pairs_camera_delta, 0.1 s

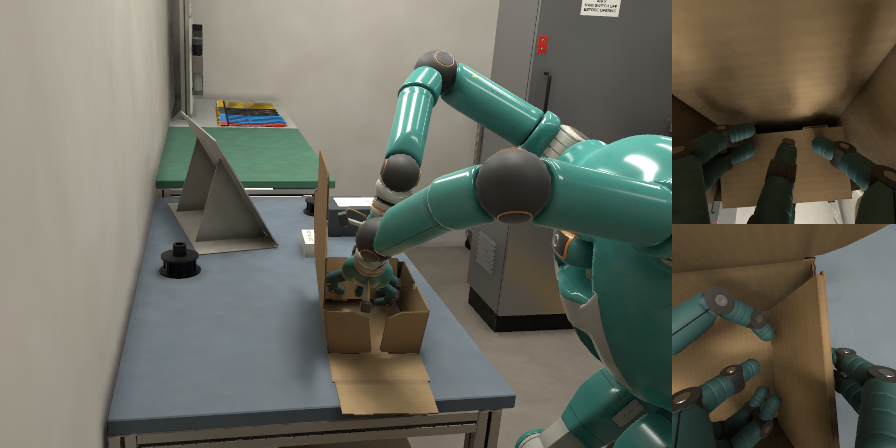R 42 117 1334, -33 90 27, -6 -31 95, 57, tips 0 -34 139, 12 40 142, -12 40 142. L 45 135 1320, -10 47 88, -99 -15 -3, 58, tips 0 38 137, 12 -38 139, -12 -38 138. Base. Camera 566, 5 -95 -31

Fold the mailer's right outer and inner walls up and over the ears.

R: position x=+1 y=+5 z=-3 rotation rx=-0.4 ry=-0.2 rz=-0.1 grip=-17 thumb thumb_x=+0 thumb_y=+3 thumb_z=+0 index index_x=+0 index_y=-6 index_z=-1 middle middle_x=+0 middle_y=-7 middle_z=-1 | L: position x=+0 y=-8 z=+7 rotation rx=+0.0 ry=+0.1 rz=+0.0 grip=+2 thumb thumb_x=+0 thumb_y=+2 thumb_z=+1 index index_x=+0 index_y=+0 index_z=+0 middle middle_x=+0 middle_y=-1 middle_z=+0 | base forward=+0 left=+0 turn_left=+0.0
